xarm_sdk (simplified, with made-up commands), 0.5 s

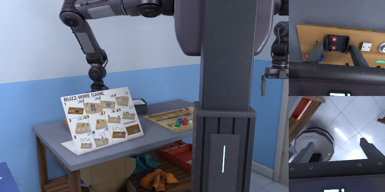R 388 -332 160, 0 0 -100, 0 -100 0, 110. L 367 487 41, 0 0 -100, -52 85 0, 65. Base. Camera -953 162 459, 97 8 -23, 8 -100 0
right.set_servo_cartesian([388.0, -331.7, 159.8, -179.9, 0.1, 0.0])
right.set_gripper_position(850)
left.set_servo_cartesian([366.7, 487.5, 40.8, 180.0, -0.2, -148.7])
left.set_gripper_position(505)
base.move(0.0, 0.0, 0.0)

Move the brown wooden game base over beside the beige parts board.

right.set_servo_cartesian([388.0, -331.6, 159.8, -179.9, 0.1, 0.0])
left.set_servo_cartesian([367.6, 486.9, 41.0, 180.0, -0.1, -148.7])
left.set_gripper_position(319)
base.move(-0.1, 0.0, 0.0)
